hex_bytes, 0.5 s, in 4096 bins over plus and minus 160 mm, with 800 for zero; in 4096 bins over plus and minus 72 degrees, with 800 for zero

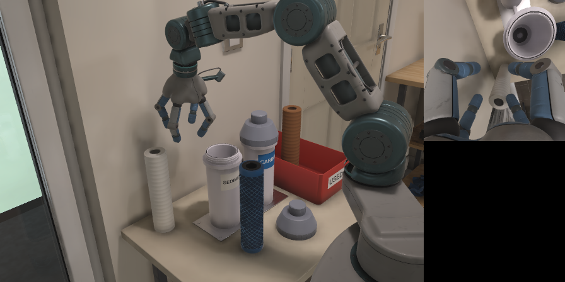R -93 419 963, -10 98 17, -36 13 -92, 74, tips 0 -47 157, 46 0 157, 0 47 157, -47 0 157. Camera 716, -2 43 90, 100 5 0

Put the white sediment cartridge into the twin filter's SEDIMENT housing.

549AD586F7718456A7872800800800800800800800800800800800800
